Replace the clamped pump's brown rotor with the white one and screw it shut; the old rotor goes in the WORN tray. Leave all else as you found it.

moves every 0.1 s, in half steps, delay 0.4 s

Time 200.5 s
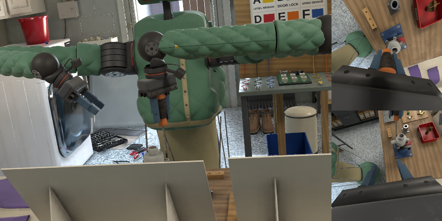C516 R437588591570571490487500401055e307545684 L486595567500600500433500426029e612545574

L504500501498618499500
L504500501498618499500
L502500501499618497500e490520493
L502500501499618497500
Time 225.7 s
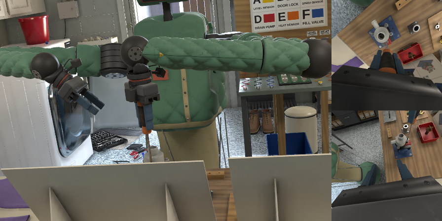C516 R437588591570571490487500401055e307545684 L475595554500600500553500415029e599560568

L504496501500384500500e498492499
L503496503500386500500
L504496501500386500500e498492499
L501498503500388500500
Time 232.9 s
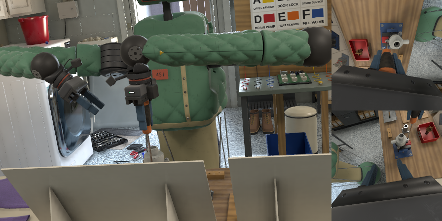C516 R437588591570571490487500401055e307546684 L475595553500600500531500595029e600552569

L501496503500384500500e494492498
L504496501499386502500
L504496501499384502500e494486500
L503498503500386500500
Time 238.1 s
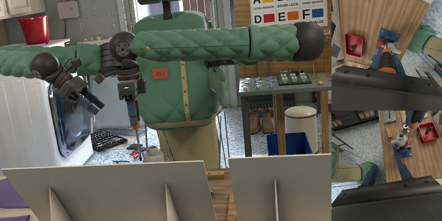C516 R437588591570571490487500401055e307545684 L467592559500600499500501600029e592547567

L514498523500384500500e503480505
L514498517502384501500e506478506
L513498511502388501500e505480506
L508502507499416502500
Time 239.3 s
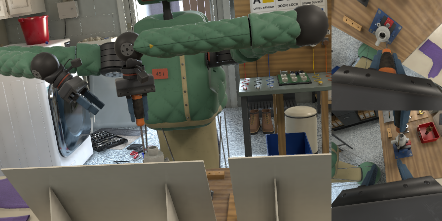C516 R437588591570571490487500401055e307545684 L469594570500600500402500483029e596537570

L504502501500616500500
L504502501498616499500
L504500501498614499500e494526494
L502500501498616499500
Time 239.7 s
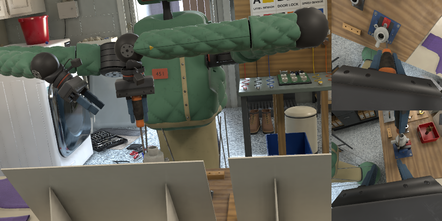C516 R437588591570571490487500401055e307545684 L469595570500600500400500506029e596540569

L502500501498614499500
L502500501498614499500e492528493
L502500501498618499500
L504500501498616499500e491522495
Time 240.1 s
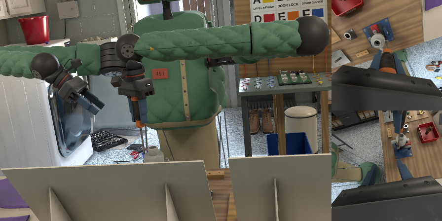C516 R437588591570571490487500401055e307545684 L469595570499600500435500576029e596545569

L502500501498616499500
L502500501498614499500
L502500501498614499500e489524494
L502500501498616499500
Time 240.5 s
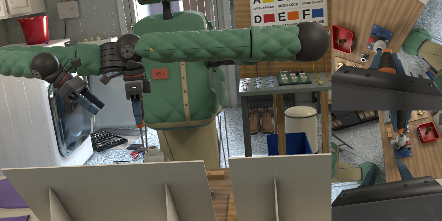C516 R437588591570571490487500401055e307545684 L469595570499600500510500599029e595549568

L502500501498614499500e493518496
L503500503498616499500
L504500501500616500500
L504500501500614500500e490520497
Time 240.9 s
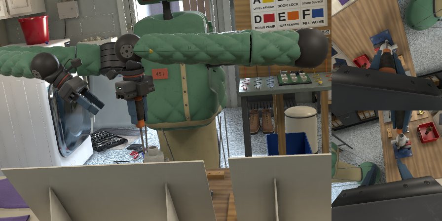C516 R437588591570571490487500401055e307545684 L469595569500600500579500561029e595553567

L502500501500616500500
L503496503498614499500e489516496
L503492503498610499500
L503492503500550500500
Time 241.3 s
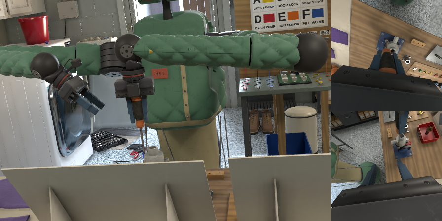C516 R437588591570571490487500401055e307545684 L469595570500600500599500485029e594556567

L503494503500464500500e496498499
L502496501500404500500
L502496501500386500500e496482501
L501496503500386500500
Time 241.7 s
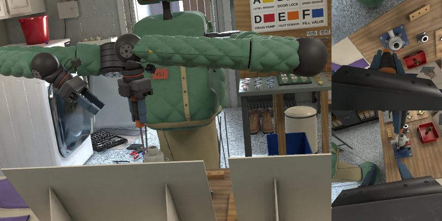C516 R437588591570571490487500401055e307545684 L469595570500600500557500418029e594559566

L503496503500386500500
L502496501500386500500
L502496501500386500500e500486500
L504496501500386500500
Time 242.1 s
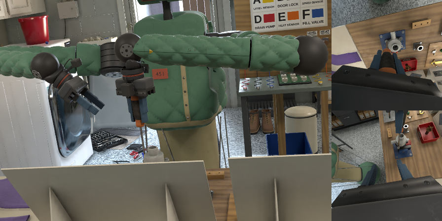C516 R437588591570571490487500401055e307546684 L469594569500600500592500461029e594555567

L503496503498384499500
L503498503500386500500e496488501
L501496503500386500500
L504496501500386500500
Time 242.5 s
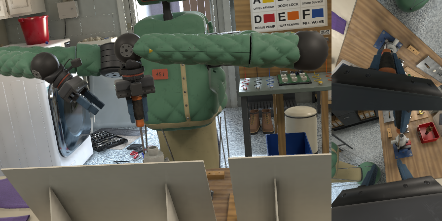C516 R437588591570571490487500401055e307545684 L469594569500600500595500531029e594553567

L503496503500388500500e496484501
L503496503499386502500
L501496503499386502500
L503498503500388500500e496486501
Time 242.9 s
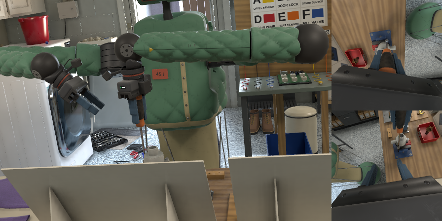C516 R437588591570571490487500401055e307545684 L469594569500600500543500590029e595549568

L502496501500386500500
L501496503500386500500
L503498503499384502500e495482503
L503496503499384502500
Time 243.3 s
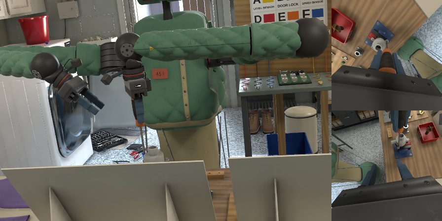C516 R437588591570571490487500401055e307545684 L469594570500600500465500594029e595545568

L503496503499386502500
L501496503500384500500e493480502
L501498503500384500500
L501496503500380500500e492474504
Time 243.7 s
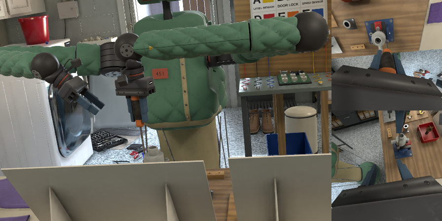C516 R437588591570571490487500401055e307545684 L469595570500600500408500539029e595541569

L501496503499380502500
L504498501499404502500
L504502501499452502500
L504504501500486500500
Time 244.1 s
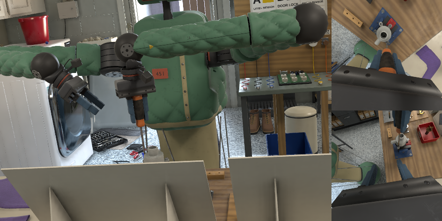C516 R437588591570571490487500401055e307545684 L469594570500600500409500459029e595535570

hold
L502502501
hold
hold
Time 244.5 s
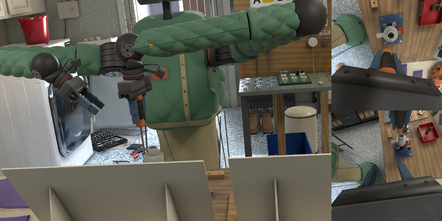C516 R437588591570571490487500401055e307545684 L469595570499600500451499413029e596531571

L504502501500548500500e495516494
L504502501500596500500
L504502501498618499500e493534489
L504500501498620499500
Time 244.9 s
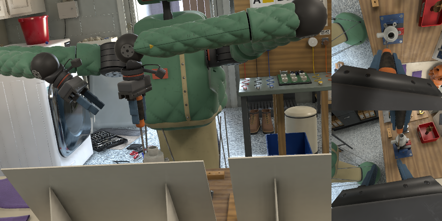C516 R437588591570571490487500401055e307545684 L469595570500600500452500412029e595532571

L504500501498620499500e490532491
L504500501498616499500
L504500501498616499500e494530492
L502500501498616499500
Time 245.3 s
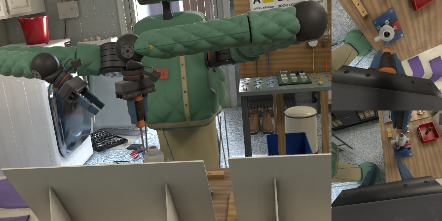C516 R437588591570571490487500401055e307545684 L469595570500600500415500448029e596535571

L502500501498614499500e490526493
L502500501498616499500
L502500501498616499500
L502500501498614499500e492528493
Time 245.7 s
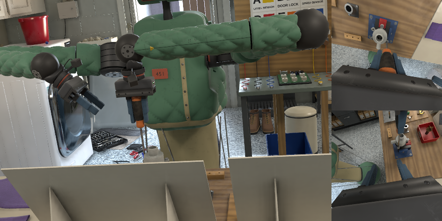C516 R437588591570571490487500401055e307545684 L469595570499600500404499528029e596540569

L502500501498616499500
L502500501498616499500e494526494
L502500501498616499500
L502500501500618500500e489522494
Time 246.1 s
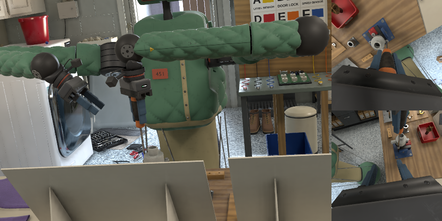C516 R437588591570571490487500401055e307545684 L469595570500600500453500588029e596545568

L502500501498616499500
L502500501498616499500
L504500501497614501500e495524496
L504500501499616502500
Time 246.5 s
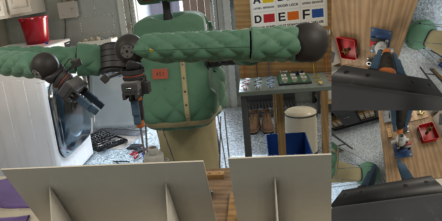C516 R437588591570571490487500401055e307545684 L469595570500600500532500595029e595549568

L502500501500616500500
L501500503498616499500e491522495
L501500503498614499500
L503500503498614499500e490516497
